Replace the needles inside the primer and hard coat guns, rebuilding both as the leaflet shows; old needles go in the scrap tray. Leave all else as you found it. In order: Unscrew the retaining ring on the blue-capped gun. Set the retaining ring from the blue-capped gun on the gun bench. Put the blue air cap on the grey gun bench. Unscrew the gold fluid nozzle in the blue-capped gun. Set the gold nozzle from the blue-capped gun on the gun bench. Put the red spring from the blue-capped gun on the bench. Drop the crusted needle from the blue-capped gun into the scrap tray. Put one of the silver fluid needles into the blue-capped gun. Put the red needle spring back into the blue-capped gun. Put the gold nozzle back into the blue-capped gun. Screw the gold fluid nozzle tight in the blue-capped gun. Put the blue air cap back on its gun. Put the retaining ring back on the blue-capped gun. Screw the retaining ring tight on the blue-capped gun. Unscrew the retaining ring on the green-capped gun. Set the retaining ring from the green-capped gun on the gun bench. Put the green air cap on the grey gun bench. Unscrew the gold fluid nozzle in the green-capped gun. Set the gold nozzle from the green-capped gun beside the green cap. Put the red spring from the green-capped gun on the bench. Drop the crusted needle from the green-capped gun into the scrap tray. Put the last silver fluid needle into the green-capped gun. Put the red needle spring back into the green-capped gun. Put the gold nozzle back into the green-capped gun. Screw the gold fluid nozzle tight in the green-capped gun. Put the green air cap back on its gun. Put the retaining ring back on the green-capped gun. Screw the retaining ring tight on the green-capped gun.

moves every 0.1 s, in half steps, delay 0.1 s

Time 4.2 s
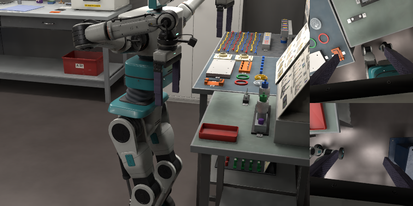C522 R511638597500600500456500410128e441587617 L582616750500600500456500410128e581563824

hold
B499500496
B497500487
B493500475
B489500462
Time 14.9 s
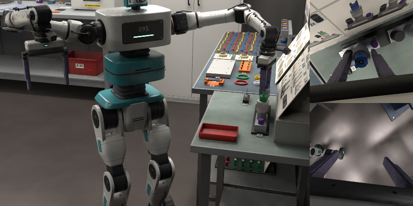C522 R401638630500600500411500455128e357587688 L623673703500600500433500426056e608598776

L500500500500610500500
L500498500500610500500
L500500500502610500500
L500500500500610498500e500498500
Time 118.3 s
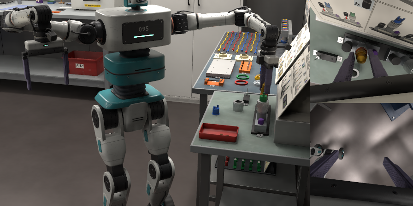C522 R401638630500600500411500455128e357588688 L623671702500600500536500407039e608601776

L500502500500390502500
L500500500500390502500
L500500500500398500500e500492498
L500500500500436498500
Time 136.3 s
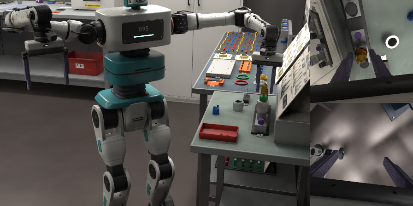C522 R401638630500600500411500455128e357588688 L623669702500600500406500533048e608601776

L496434499500498500500
L475432498500486500500
L448442497500474500500
L420478495500468500500
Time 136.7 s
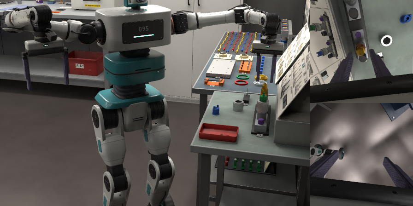C522 R401638630500600500411500455128e357588688 L619656702500600499404500526048e608598776

L404516496500466500500e500496498
L400542495500466502500e500502494
L402554494500464502500e501506487
L406560495500464502500e499506482
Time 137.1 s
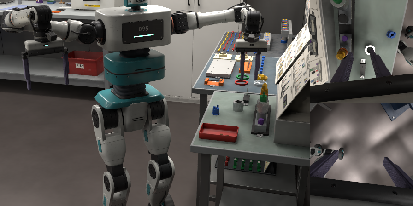C522 R401638630500600500411500455128e357588688 L599659701501600500400501501048e608598775

L408562495500466502500
L408564495500466502500
L412566496500466502500
L429556495499470502500
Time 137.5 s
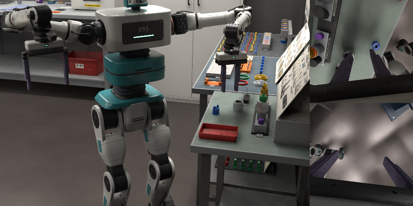C522 R401638630500600500411500455128e357588688 L579673700501600500403501475048e607600767

L446542497499478502500
L471522499499488502500
hold
L500500500
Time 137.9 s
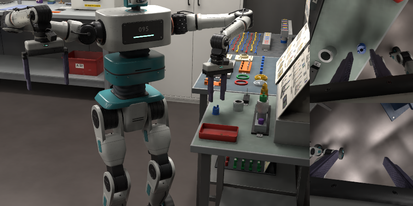C522 R401638630500600500411500455128e357588688 L569681700500600500408500462048e607602764

hold
L500502500
L501512498
L501526498
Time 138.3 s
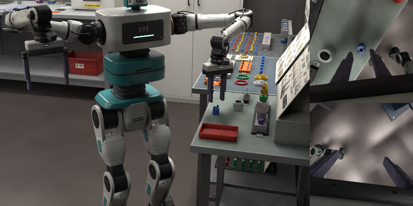C522 R401638630500600500411500455128e357588688 L569681700500600500408500462048e607602764

L501546498
L500562500
L500552500
L500530500e498504492
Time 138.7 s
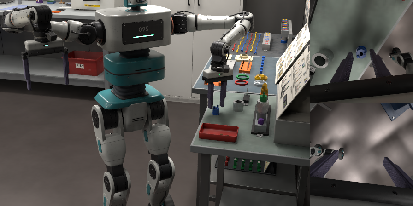C522 R401638630500600500411500455128e357588688 L569692699500600500408500462048e607607762

L500512500
hold
hold
L500500500500500500460
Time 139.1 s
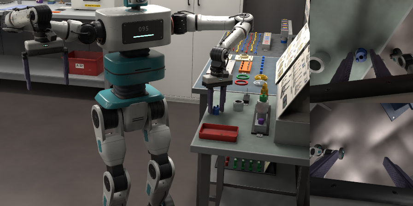C522 R401638630500600500411500455128e357588688 L569694699500600500408500462048e607606761

L500500500500500500460
L500500500500500500460
hold
L500500500500500500471
hold
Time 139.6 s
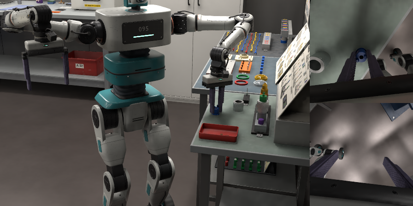C522 R401638630500600500411500455128e357588688 L569694699500600500408500462028e607606761

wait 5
L500492500
L504480501500498500500
L519458501500492500500
L535438501500484500500
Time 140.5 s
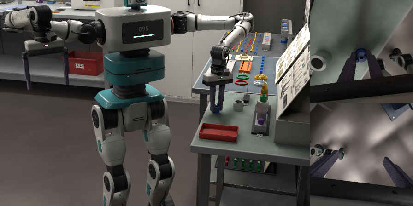C522 R401638630500600500411500455128e357588688 L571690699500600500409500460028e607605763

L552432503502478500500
L567434504502476500500
L575438504502476500500
L578440505500476500500
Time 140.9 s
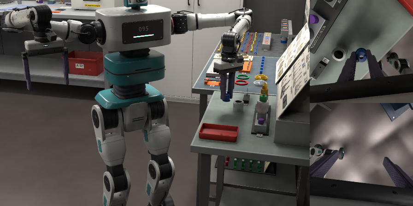C522 R401638630500600500411500455128e357588688 L585675700500600500417500444028e608601771

L578444507500476500500
L580446505500476500500e499484519
L583448504501474498500
L584452505501474498500
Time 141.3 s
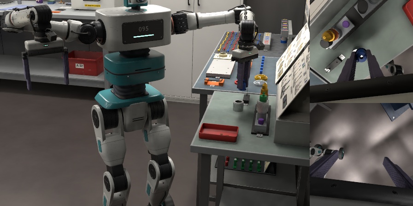C522 R401638630500600500411500455128e357588688 L602663701499600500429499430028e608598776

L586456505500476498500
L586464505500478498500
L569482505501482498500
L548498502501486498500
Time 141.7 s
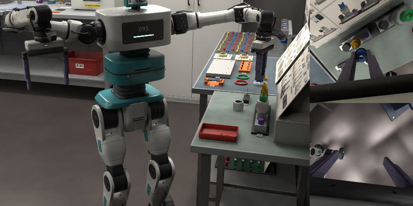C522 R401638630500600500411500455128e357588688 L620656702499600500442499419028e608597776

L525504500500492498500
L508502500
hold
hold
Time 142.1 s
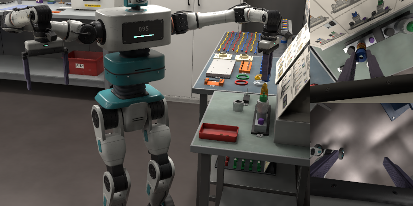C522 R401638630500600500411500455128e357588688 L623656702500600500445500417028e608598776

L500508498
L498518499
L498532500
L500538500e500502502
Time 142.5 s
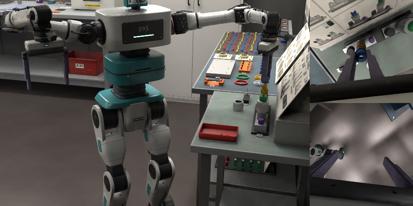C522 R401638630500600500411500455128e357588688 L623660702500600500445500417028e608599776

L500536500e500502502
L500526500
L500514500
hold
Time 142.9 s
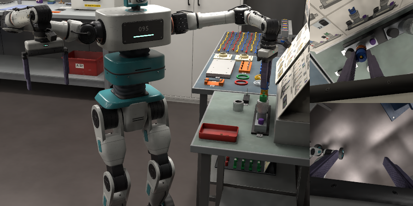C522 R401638630500600500411500455128e357588688 L623666702500600500445500417028e608599776

hold
L500500500500500500520
hold
hold
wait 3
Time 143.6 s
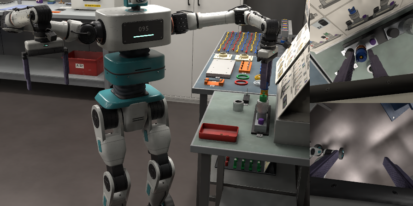C522 R401638630500600500411500455128e357588688 L623666702500600500445500417048e608599776

hold
hold
L500488500
L500474500
L500458500
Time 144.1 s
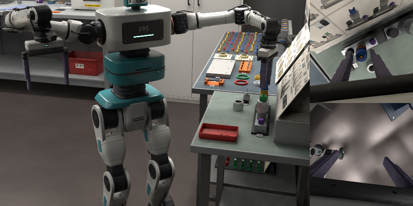C522 R401638630500600500411500455128e357588688 L623663702500600500445500417048e608599776

L498450500500498500516
L483450504500486500500
L465458509502472500500
L452476514502466500500
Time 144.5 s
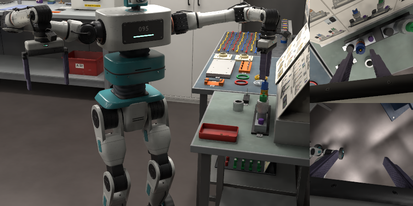C522 R401638630500600500411500455128e357588688 L619653703500600500454500411065e607596777

L442498517500466502500
L440520517500466502500
L444532516500466502500
L450542515500466502500
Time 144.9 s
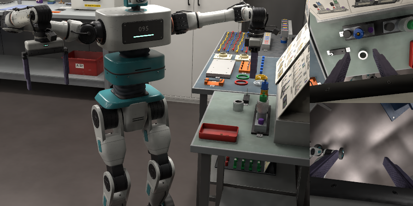C522 R401638630500600500411500455128e357588688 L607656707500600500478500402064e608598781

L457550511500466502500
L466556511500466500500e500510508
L471560507500466500500e501508510
L477562506500466502500e501512504
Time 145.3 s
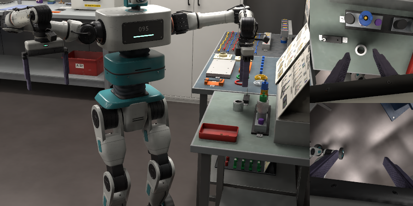C522 R401638630500600500411500455128e357588688 L599668709501600500504500400064e608600783

L483564504500468502500e502514500
L490558502498472500500
L496546501498476500500
L499528502500486500500
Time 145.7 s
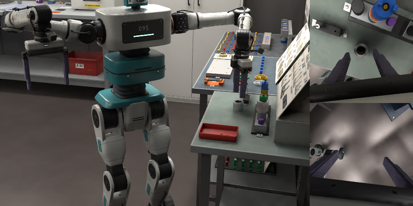C522 R401638630500600500411500455128e357588688 L596680710500600500526500403064e608603783

hold
hold
hold
L502510500
L502524500
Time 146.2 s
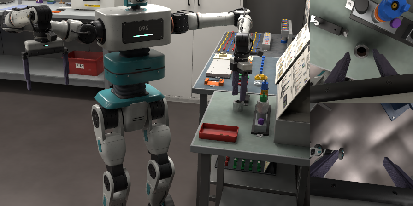C522 R401638630500600500411500455128e357588688 L596681710500600500528500404064e608604783

L502542500
L500552500498498500500
L500542500
L500524500500500500500
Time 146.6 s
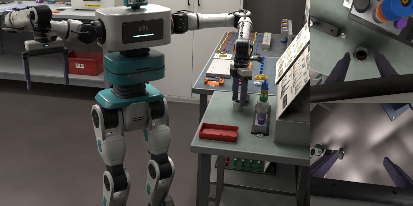C522 R401638630500600500411500455128e357588688 L596691710500600500528500404064e608606782

L500510500
L500504500
hold
L500500500500500500460
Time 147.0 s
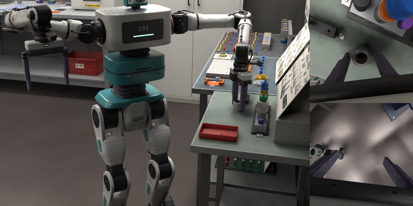C522 R401638630500600500411500455128e357588688 L596693710500600500528500404064e608607782

L500500500500500500460
L500500500500500500460
L500500500500500500460
L500500500500500500490
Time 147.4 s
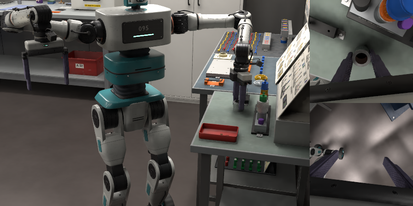C522 R401638630500600500411500455128e357588688 L596693710500600500528500404046e608607782

L500500500500500500490
L500500500500500500490
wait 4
L500492500
L500480500500498500500
L500452500500486500500
L504426499500474500500
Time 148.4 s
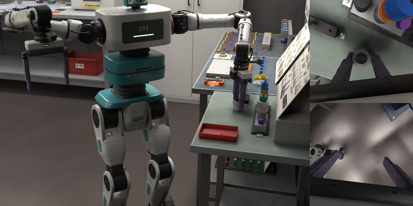C522 R401638630500600500411500455128e357588688 L596688710500600500532500405046e608606783

L508412498500468500500e498476507
L514408497500466500500e497472505
L521408495500466500500e497474497
L529412491500466500500
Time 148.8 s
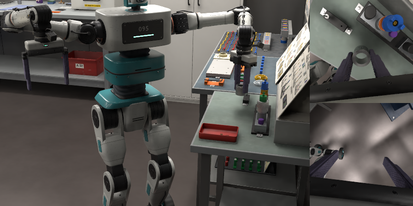C522 R401638630500600500411500455128e357588688 L599668709500600499555499416046e608600784

L542420487502464500500
L556430486502464500500
L569446480500466500500
L577466478500466500500
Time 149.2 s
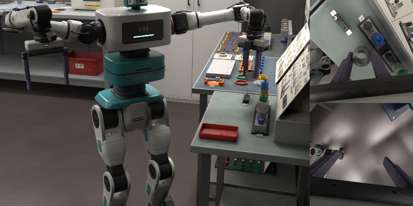C522 R401638630500600500411500455128e357588688 L611653706499600500575501434046e607596780

L571488480500472498500
L556502484500480498500
L531504492500488498500
L510502498
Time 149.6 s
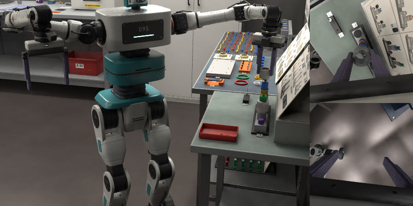C522 R401638630500600500411500455128e357588688 L623651703499600500585501447046e607595775

hold
hold
L500508500
L500518500
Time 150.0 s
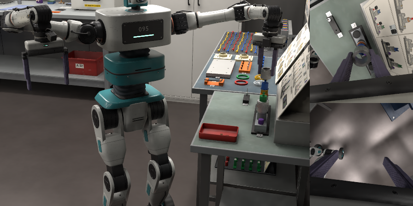C522 R401638630500600500411500455128e357588688 L623652702500600500585500448046e607596775

L500528500
L500534500e501504504
L500538500
L500538500
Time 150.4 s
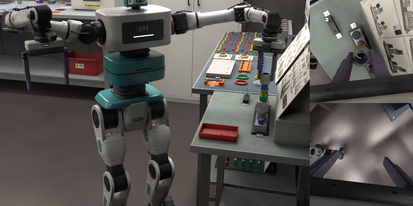C522 R401638630500600500411500455128e357588688 L623659702500600500585500448046e608597776

L500538500
L500538500
L500538500
L500536500
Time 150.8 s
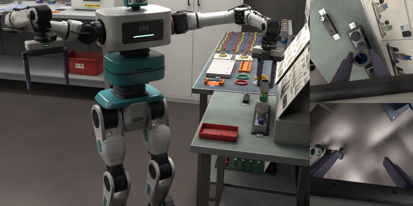C522 R401638630500600500411500455128e357588688 L623668702500600500585500448046e608600776

L500530500
L500520500
L500510500
L500504500
